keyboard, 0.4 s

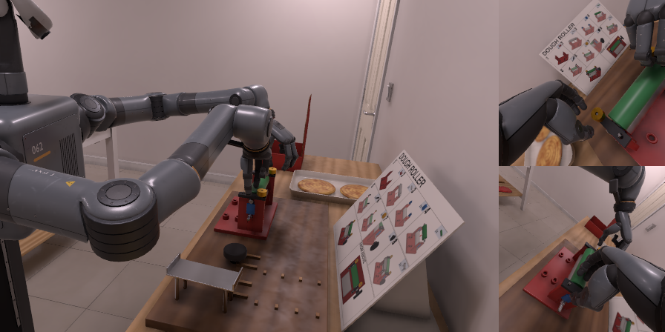R 26 350 833, 2 100 4, 18 -4 98, 33, tips 17 21 123, 26 71 125, 6 71 124, -13 41 66. L 113 347 1014, 4 100 -2, -87 4 50, 34, tips 18 -21 124, 26 -71 125, 6 -71 125, -13 -41 66. Camera 509, 2 33 94, 100 -7 0

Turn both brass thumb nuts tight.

R> d36 r1 s23 x1 thumb -1 -1 0 L> a36 f1 s24 x2 thumb -1 0 1
